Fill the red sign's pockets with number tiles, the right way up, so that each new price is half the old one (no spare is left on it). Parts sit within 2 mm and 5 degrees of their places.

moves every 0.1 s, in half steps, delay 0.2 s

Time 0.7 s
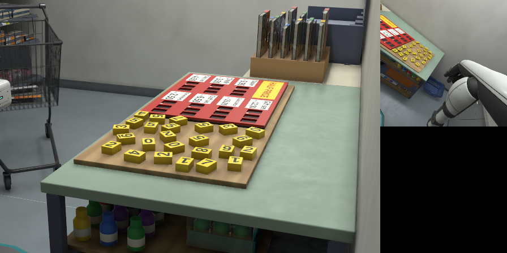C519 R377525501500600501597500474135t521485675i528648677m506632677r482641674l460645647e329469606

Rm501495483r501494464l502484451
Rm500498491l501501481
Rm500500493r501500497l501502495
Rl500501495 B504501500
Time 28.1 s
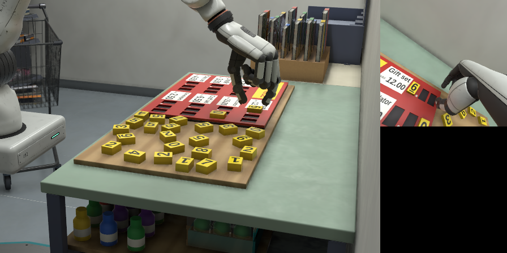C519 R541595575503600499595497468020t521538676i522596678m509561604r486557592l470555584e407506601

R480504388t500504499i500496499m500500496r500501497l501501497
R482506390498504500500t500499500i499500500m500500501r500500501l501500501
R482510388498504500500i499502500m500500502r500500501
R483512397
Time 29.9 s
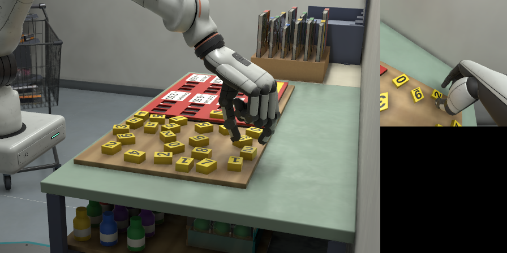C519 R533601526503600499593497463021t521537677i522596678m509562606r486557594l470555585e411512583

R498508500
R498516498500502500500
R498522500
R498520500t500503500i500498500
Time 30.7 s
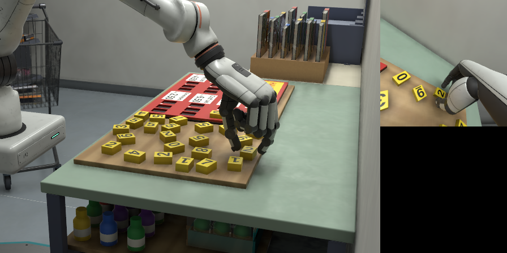C519 R533606526503600499593497462019t521539677i522596678m509562605r486557594l470555584e412513583

Rt500502501i500498501
Rt500503500i500496500
Rt500501500
Rt500504499i500494499m500500498r500500498l501500498
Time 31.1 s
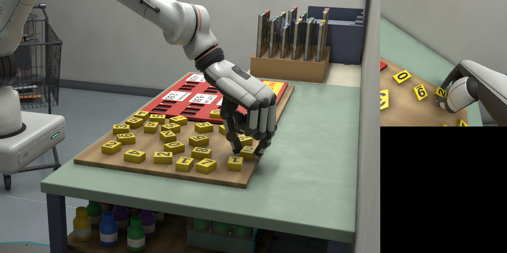C519 R533607526503600499593497462012t522542677i522590678m509562605r486557594l469556585e412513582

R498496500t500505498i500493498m500499495r500500496l501501496
R498490500t500507498i501492498r500500496
R498482500m500500495r500500496l501501496
R498470500m500500495r500500496l501501497
R496462504r500500496l500501497
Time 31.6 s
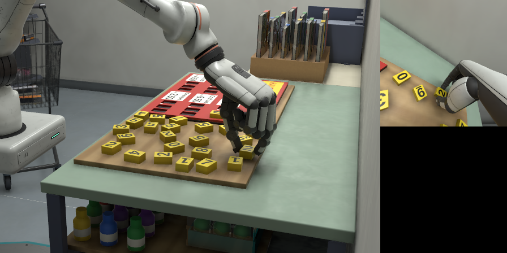C519 R533606526503600499593497462011t521543676i522588678m509561601r486557590l470556581e412513583

R491462513500504500500m500500496r500501496l500501497
R482468529500508500500m500500496r500501496l500501497
R468476552500516500500
R455480573500522500500t501507499m500501497r499501497l500501498
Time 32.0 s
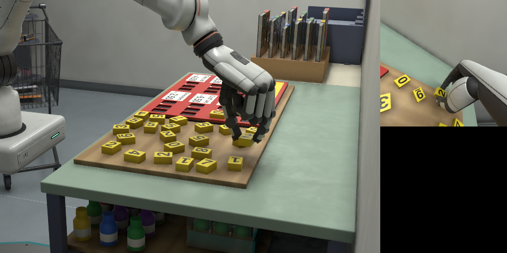C519 R532600528503600499592497461011t521543676i522588678m510562596r486558585l470558577e410511584

R446486586500524500500
R443490592500526502500
R443494594500528502500m500501499r500502499
R443496592500530502500
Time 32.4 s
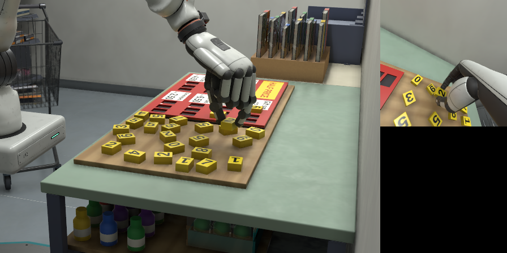C519 R522596543504600498584496446011t521543677i522588678m510563592r486558582l469559575e399503594

R443498592502534504500
R443500592502540504500
R443504592502546504500
R443506594502554504500
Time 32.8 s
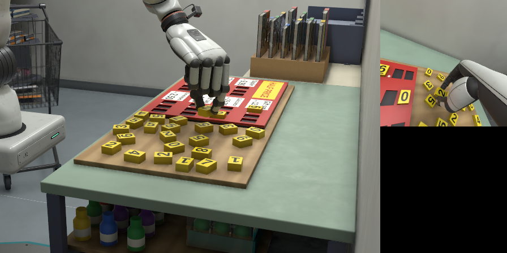C519 R512595561504600498571496430012t521543677i522588678m510563592r486560582l469559574e387498603

R443506592502560504500
R443506592502564504500
R443510592502566504500
R445512590504566504500
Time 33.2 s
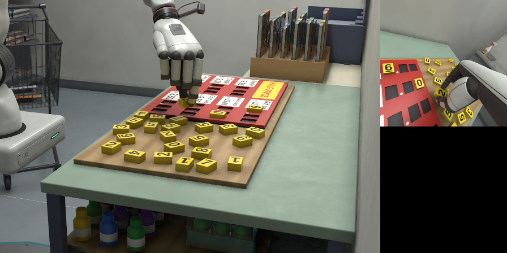C519 R498596583503600496533495406012t521543677i522588678m510563592r486560582l469559574e383498608

R450512583504562504500
R459512567504552506500
R471514546504538506500
R482512527504522504500
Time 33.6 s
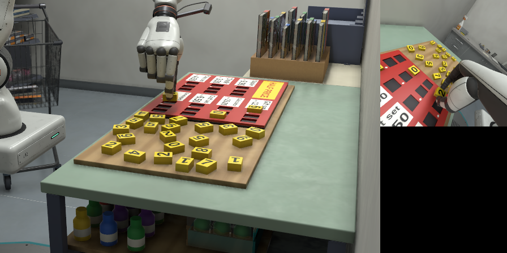C519 R487598601502600495486496401012t521543677i522588678m510563592r486560582l469559574e390499613

R491506513502510504500
R496502504
hold
R498500498502500500500
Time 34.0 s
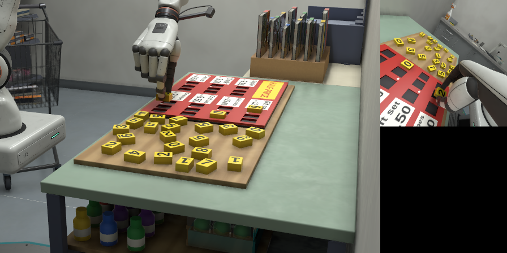C519 R484600607499600496472496404012t521543677i522588678m510563592r486560582l469559574e395501616

hold
hold
R498504496502502500500
R496510496
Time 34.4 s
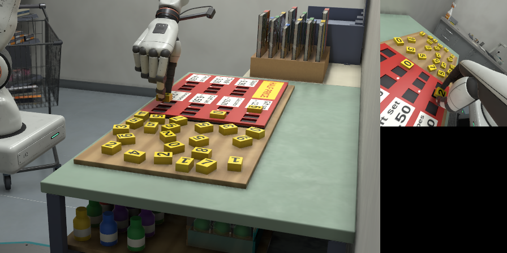C519 R484600607499600496472496404012t521543677i522588678m510563592r486560582l469559574e395501616

R498514496500502500500
R498514498
R498512500
R496508500t501505499i501496499
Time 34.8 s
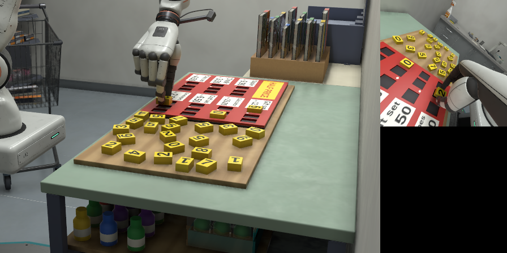C519 R484602606499600497470497405012t521543677i522588678m510563592r486560582l469559574e396502616

R498504498t500502500i500499500
R498502498t500499500i500501500
Rt500499500
Rt500498500i500502500
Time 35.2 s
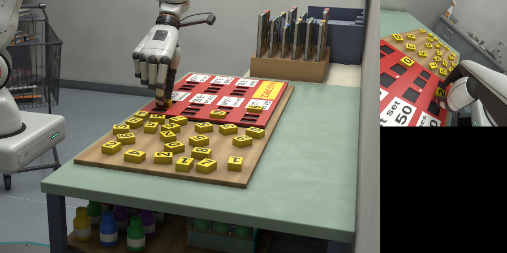C519 R484604606499600497470496405013t521543677i522589678m510563592r486560582l469559574e397502616

Rt500498500i500502500
Rt500495500i499506500m500499502r500499502l500499502
Rt500496500m500499507r500500504l501497504
Rm499500506r500499506l500499504
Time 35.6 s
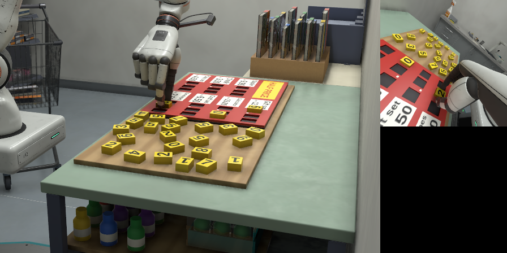C519 R484605606499600497470497405015t521541677i522591678m510563592r486560582l469559574e397502616

R498498498m499500506r500499505l501497505
R498498496m499501505r500500505l501498504
Rm500500503r500500503l501498504
Rm500500503r500500503
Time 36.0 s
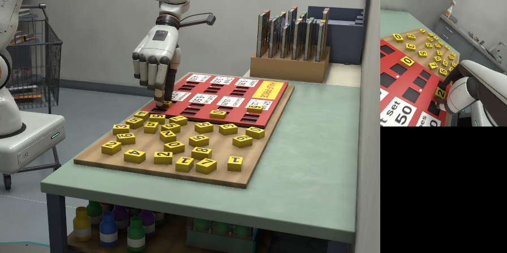C519 R484604606499600497470497405022t521537677i521596678m509562599r486559588l469556580e397502616

Rm500500503r500499502l500500502
Rr500499502l500501502
R498496500m500500503r500499502
R498490500
R498482498
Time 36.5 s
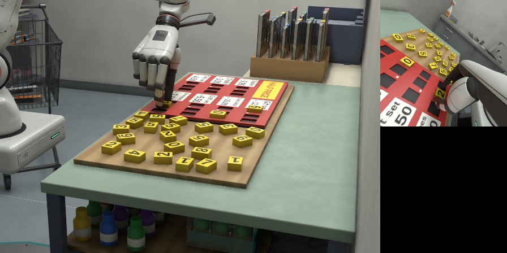C519 R484604606499600497470497405022t521537677i521596678m509562603r486558592l469555584e397502616

R498476498r500500501
R497472490500498500500
R498470474500496500500
R502472448500494500500
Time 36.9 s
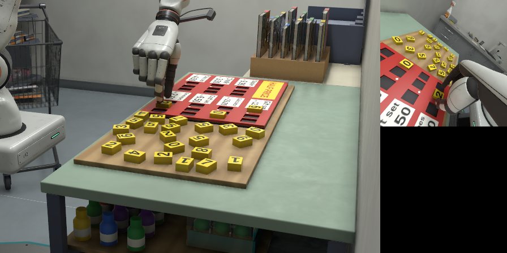C519 R484600606499600497471497404021t521537677i521596678m509562605r486557594l469556585e396501616

R504478418500492500500
R503486398500488500500
R502490388498488498500
R502494384498488498500
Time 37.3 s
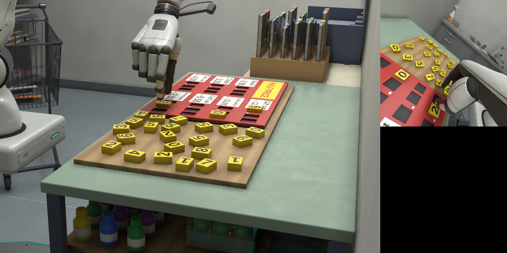C519 R485595592499600497476497403022t521537677i521596678m509562605r486557594l469556585e392500612

R503496382498488500500
R505500382498490500500
R505502382496490498500
R505504382496490498500
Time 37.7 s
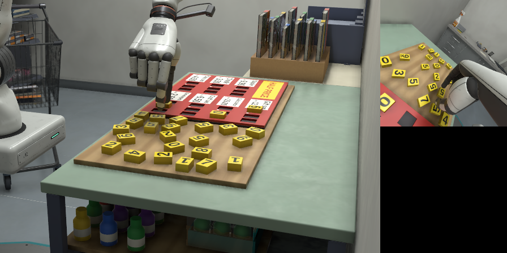C519 R486595568498600498485498401022t521537677i521596678m509562605r486557594l469556585e388499607

R502506384496490498500
R505508382496490498500
R505510382496490498500
R504510392496492498500
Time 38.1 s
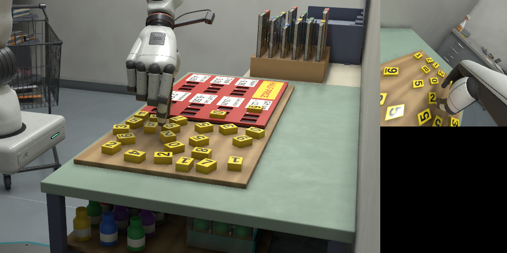C519 R487596542499600498493498400022t521537677i521596678m509562605r486557594l469556585e389499603

R503510408496494498500
R501510430496494498500
R501512456
R500510478498498498500
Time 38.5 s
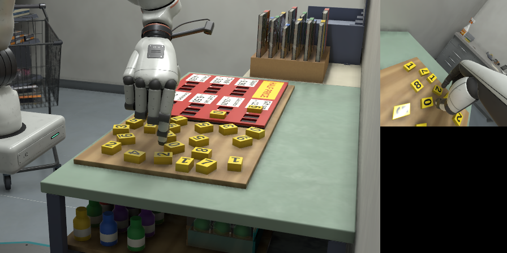C519 R488599520499600498499498400022t521537677i521596678m509562605r486557594l469556585e394501596

hold
hold
hold
hold
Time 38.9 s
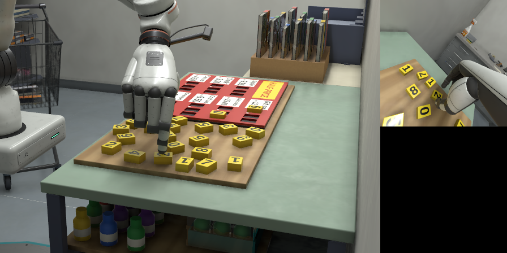C519 R488601516500600497501497400022t521537677i521596678m509562605r486557594l469556585e395502594

hold
R500498502
hold
hold
hold
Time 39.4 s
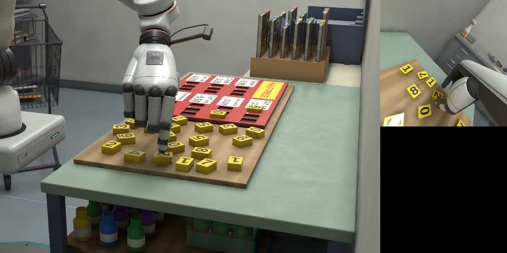C519 R488600516500600497501497400022t521537677i521596678m509562605r486557594l469556585e395502594

R498508502
R496516504
R496522504
R498520502t500503500i500497500
R500518500t500505499i500495499m500500499r500500499l501500499
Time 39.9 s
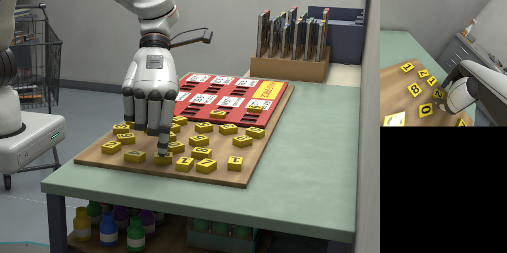C519 R488602516500600497501497400022t521537677i521596678m509562605r486557594l469556585e395502594

R498514500t500504500i500497500m500500501r499500500l501500500
R498508500t500506500i500495500
R498504500t500504500i500496500
Rt500505500i500494500
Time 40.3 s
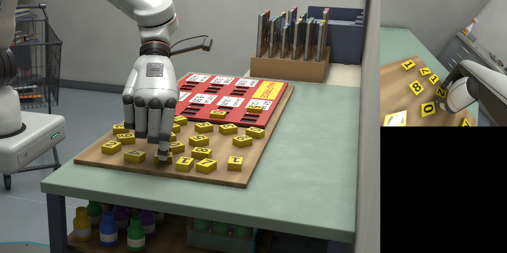C519 R488607517500600497501497400016t521541677i522593678m509562605r486557593l470556584e397502593

Rt500502499i500497499
Rt501505498i501494498m500500497r500500497l500500497
Rt500506498m500499495r500500496l501500496
Rt501507499i501494499r500500496
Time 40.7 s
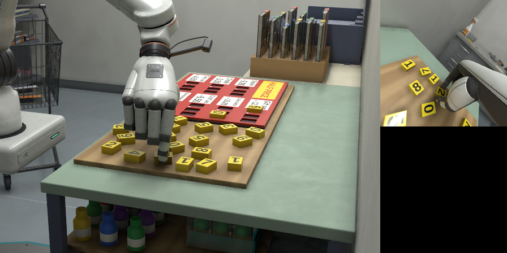C519 R488607516500600497501497400011t521544677i522590678m509562606r485557594l470556585e397503593

R498490500t500507499m500500495r500500496l501501496
R498480500m500500495r500501496
R498470500r500501496l501501497
R498466504500498500500m500500496r500501496l500501497
